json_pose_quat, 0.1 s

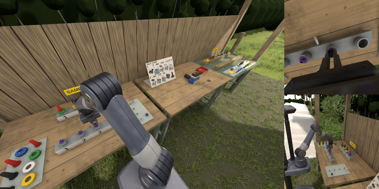R 509 190 957, 0 -1 -100, -1 -100 1, 14. Base. Camera 11 109 1578, 62 -41 -67, -55 -84 0
{"arm": {"position": [0.509, 0.190, 0.957], "rotation": [0.003, 1.000, -0.003, -0.001], "gripper": 0.014}, "base": [0.000, 0.000, 0.000]}

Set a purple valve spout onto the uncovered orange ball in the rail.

{"arm": {"position": [0.510, 0.190, 0.955], "gripper": 0.008}}
